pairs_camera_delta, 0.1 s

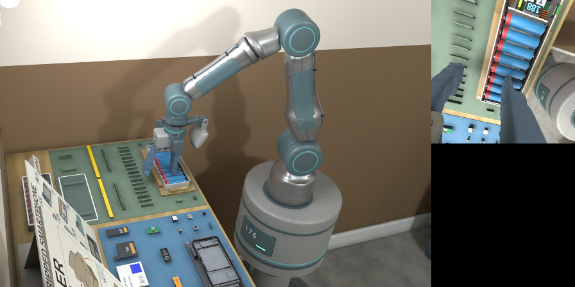R -139 82 1510, -13 83 55, 92 -11 38, 71. Base. Camera 958, 13 -82 -55

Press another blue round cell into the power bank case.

position x=+0 y=+13 z=+8 rotation rx=+0.1 ry=-0.1 rz=+0.2 | base forward=+0 left=+0 turn_left=+0.0
